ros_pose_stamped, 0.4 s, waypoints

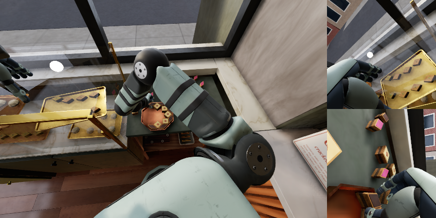R 499 -172 22, -15 -42 -90, 90 -44 6, 17, tips 12 19 104, 13 61 106, 5 37 61, -8 34 55. L 471 168 393, 0 0 -100, -100 0 0, 81, tips 13 10 103, 18 -89 104, 3 -89 105, -11 -90 102. Base. Head -30 58. Camera 114 -33 616, 46 -26 -85, -50 -87 0
right_pose: {position: {x: 0.4994, y: -0.1719, z: 0.0221}, orientation: {x: 0.830, y: 0.508, z: -0.178, w: 0.143}}
right_gripper: {position: 0.0170}
right_thumb: {thumb_x: 0.0124, thumb_y: 0.0190, thumb_z: 0.1042}
right_index: {index_x: 0.0131, index_y: 0.0606, index_z: 0.1055}
right_middle: {middle_x: 0.0054, middle_y: 0.0367, middle_z: 0.0614}
right_ring: {ring_x: -0.0082, ring_y: 0.0337, ring_z: 0.0547}
left_pose: {position: {x: 0.4709, y: 0.1677, z: 0.3925}, orientation: {x: 0.707, y: -0.707, z: -0.001, w: 0.001}}
left_gripper: {position: 0.0806}
left_thumb: {thumb_x: 0.0126, thumb_y: 0.0103, thumb_z: 0.1033}
left_index: {index_x: 0.0178, index_y: -0.0890, index_z: 0.1043}
left_middle: {middle_x: 0.0033, middle_y: -0.0895, middle_z: 0.1053}
left_ring: {ring_x: -0.0106, ring_y: -0.0901, ring_z: 0.1021}
base: {forward: 0.0000, left: 0.0000, turn_left: 0.000}
head: {pan: -0.522, tilt: 1.014}

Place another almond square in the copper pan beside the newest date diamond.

right_pose: {position: {x: 0.5012, y: -0.1717, z: 0.0338}, orientation: {x: 0.831, y: 0.509, z: -0.176, w: 0.142}}
right_gripper: {position: 0.0183}
right_thumb: {thumb_x: 0.0124, thumb_y: 0.0167, thumb_z: 0.1042}
right_index: {index_x: 0.0126, index_y: 0.0620, index_z: 0.1055}
right_middle: {middle_x: 0.0054, middle_y: 0.0369, middle_z: 0.0615}
right_ring: {ring_x: -0.0082, ring_y: 0.0339, ring_z: 0.0551}
left_pose: {position: {x: 0.4708, y: 0.1676, z: 0.3926}, orientation: {x: 0.707, y: -0.707, z: -0.001, w: 0.000}}
base: {forward: 0.0001, left: 0.0001, turn_left: 0.000}
